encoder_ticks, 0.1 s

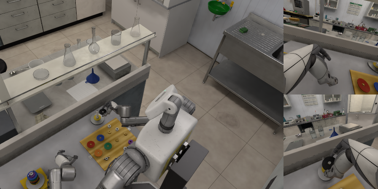R joints 10 27 -45 112 -19 -70 118, 593 -145 133, 47 46 -76, 69 -72 0, 34, tips 13 14 134, 16 81 135, 7 48 71, -11 45 63. L joints 5 58 -33 107 -148 24 -98, 520 232 99, 22 -68 -70, -95 -31 0, 45, tips 12 -9 134, 16 -93 136, 7 -47 81, -11 -43 72. Torso joints 896. Camera -155 612 1523, 35 -58 -74, -77 -63 13
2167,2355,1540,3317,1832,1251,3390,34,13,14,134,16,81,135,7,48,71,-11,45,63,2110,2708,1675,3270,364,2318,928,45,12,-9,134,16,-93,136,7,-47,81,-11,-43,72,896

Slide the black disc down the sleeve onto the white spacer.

2213,2337,1543,3250,1851,1275,3388,18,13,20,134,17,75,134,7,48,72,-11,45,63,2109,2709,1676,3272,364,2317,929,44,12,-9,134,16,-93,136,7,-47,81,-11,-43,72,896
